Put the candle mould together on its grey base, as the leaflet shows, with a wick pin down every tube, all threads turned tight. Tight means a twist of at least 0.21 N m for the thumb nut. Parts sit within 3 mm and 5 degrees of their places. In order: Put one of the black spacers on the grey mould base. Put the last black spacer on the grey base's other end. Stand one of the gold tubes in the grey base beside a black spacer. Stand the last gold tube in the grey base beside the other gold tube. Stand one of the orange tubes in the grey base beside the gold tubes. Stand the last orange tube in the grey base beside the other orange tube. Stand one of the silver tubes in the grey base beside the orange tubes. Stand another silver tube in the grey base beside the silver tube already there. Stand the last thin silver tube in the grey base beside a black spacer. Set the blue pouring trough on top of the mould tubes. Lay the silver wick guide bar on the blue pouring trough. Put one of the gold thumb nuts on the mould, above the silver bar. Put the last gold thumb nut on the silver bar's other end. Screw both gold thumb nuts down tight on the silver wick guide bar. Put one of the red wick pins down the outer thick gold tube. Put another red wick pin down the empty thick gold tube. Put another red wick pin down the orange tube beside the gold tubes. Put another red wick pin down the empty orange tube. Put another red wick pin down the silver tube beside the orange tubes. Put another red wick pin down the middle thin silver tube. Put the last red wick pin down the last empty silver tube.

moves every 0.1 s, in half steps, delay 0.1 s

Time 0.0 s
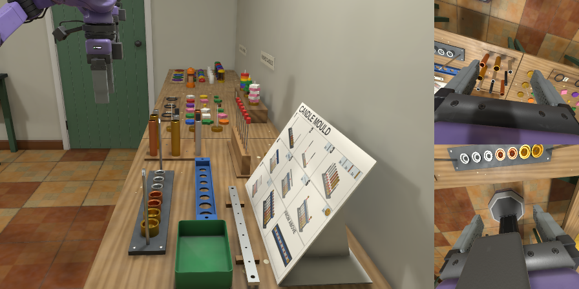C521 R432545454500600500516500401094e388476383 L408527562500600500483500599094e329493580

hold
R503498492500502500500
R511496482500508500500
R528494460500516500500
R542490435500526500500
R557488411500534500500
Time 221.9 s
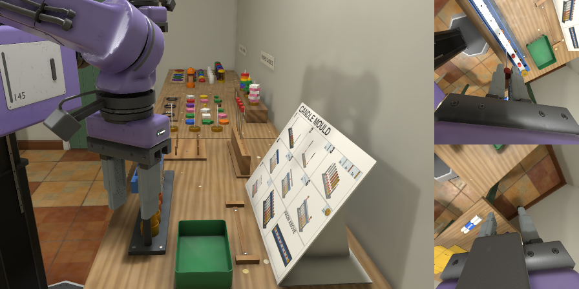C521 R469560355500600500591500459042e390486373 L458528447500600500577500436012e443481529

L504520501
L504528501
L502530500
L500534500
L500540500
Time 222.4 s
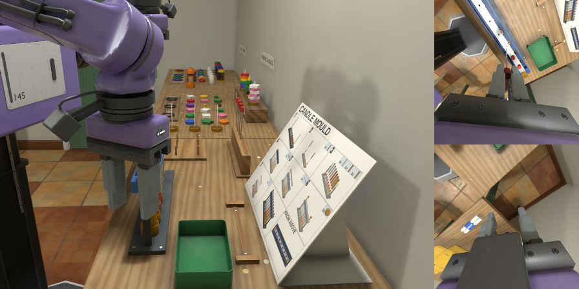C521 R469560355500600500591500459042e390486373 L458532447500600500577500436012e444482530

L500558500e519528506
L500578502
L500596502
L500604502
L500604500e524546500
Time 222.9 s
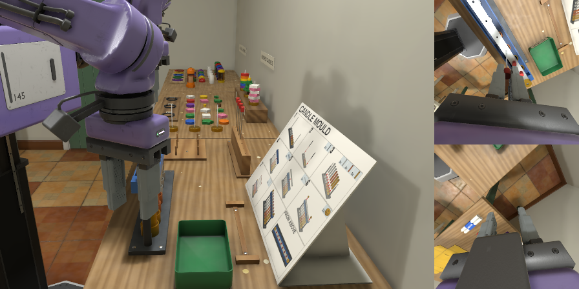C521 R469560355500600500591500459042e390486373 L458547447500600500577500436012e448488530

L498596500e523546496
L498574500
L500548502
L500524502
hold
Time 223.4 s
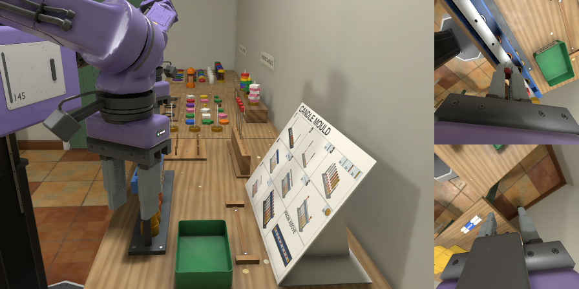C521 R469560355500600500591500459042e390486373 L458567447500600500577500436012e452497530

hold
hold
L500506500
L500514500
L500524500
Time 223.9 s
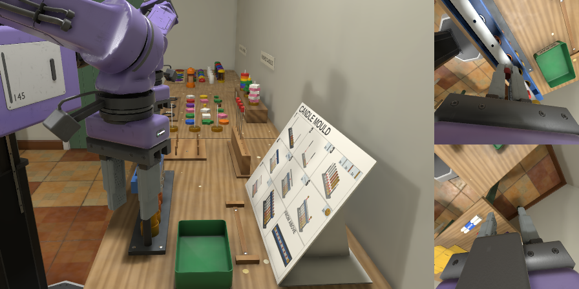C521 R469560355500600500591500459042e390486373 L458569447500600500577500436012e453497530

L500526500
L500524500
L498520500
L500514500
hold
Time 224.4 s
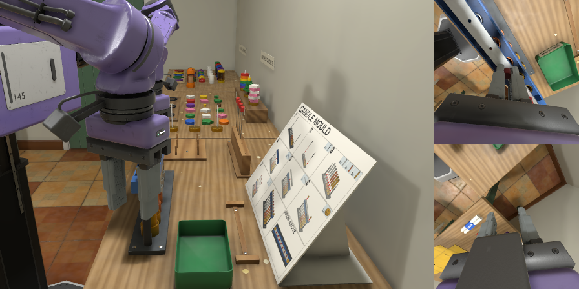C521 R469560355500600500591500459042e390486373 L458574447500600500577500436012e453500529

hold
hold
L498498500500500500515
hold
hold
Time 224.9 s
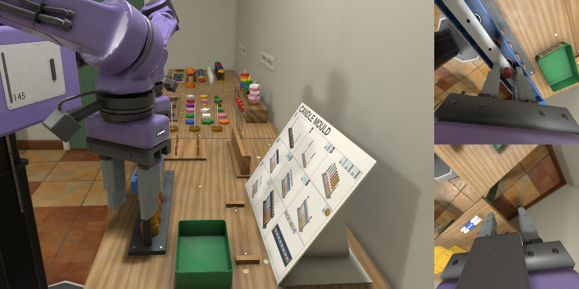C521 R469560355500600500591500459042e390486373 L458575447500600500577500436027e454500529

L500500502
L500498502
L500488500
L502474502e499496508
L509454516
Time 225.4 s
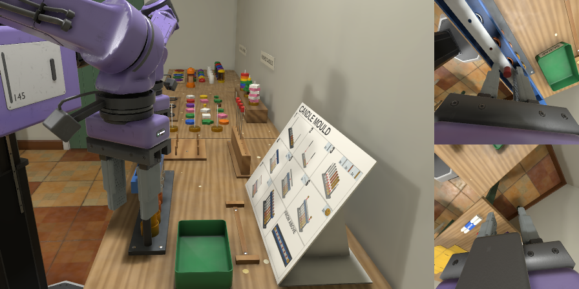C521 R469560355500600500591500459042e390486373 L458573447500600500577500436027e453499529

L520440534
L538442562
L552458585e495492582
L561474601e495506593
L564484605500500500503e493514592
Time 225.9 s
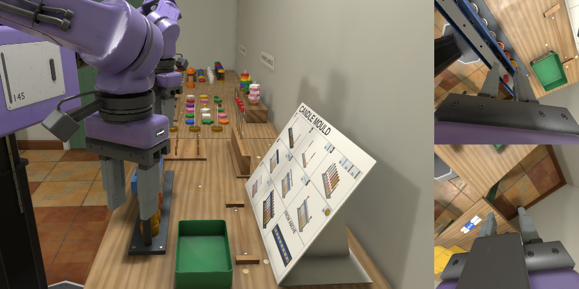C521 R469560355500600500591500459042e390486373 L466562459500600499577499436027e452496539

L566492606e488516587
L566496606e485518581
L566498606e484522576
L566498606e483524570
L566498606
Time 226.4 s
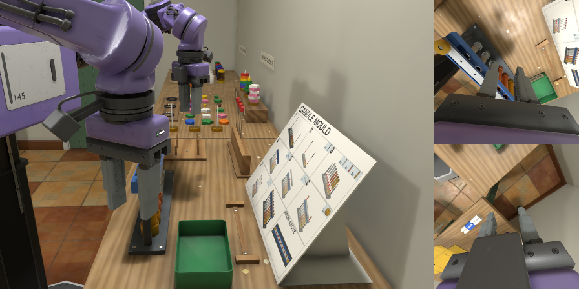C521 R469560355500600500591500459042e390486373 L481560483500600499576499436030e450500560

L566498606502500500500
L564498605
L564498605
L564500605e483524540
L564500605500500500503e486526534
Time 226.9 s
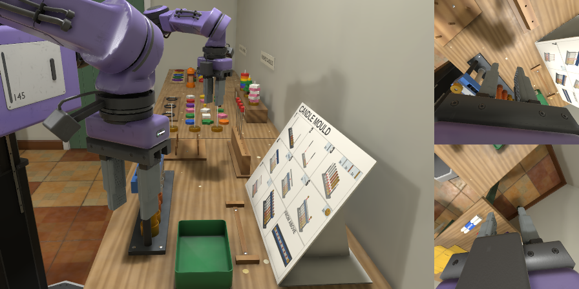C521 R469560355500600500591500459042e390486373 L496560508500600499576500436030e445504573

L564502605e489524526
L564502605e490518521
L564506605e496516513
L563510603e499516508
L558522592502500498500e502516502
